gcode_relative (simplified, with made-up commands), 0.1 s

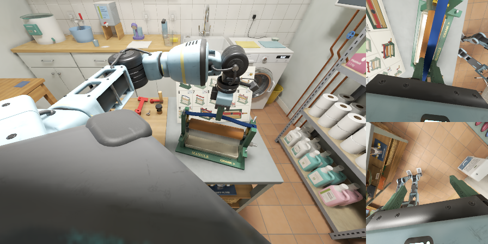R 307 -344 328, -1 0 -100, 0 -100 0, 110. L 502 231 211, 0 1 -100, -89 -46 0, 17. Base. Head 45 46. Camera 124 57 576, 50 49 -72, 70 -71 0

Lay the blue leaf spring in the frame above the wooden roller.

T2 G91 G1 X0.0 Y0.0 Z-2.2 A0.0 B0.0 C0.0 S8.6
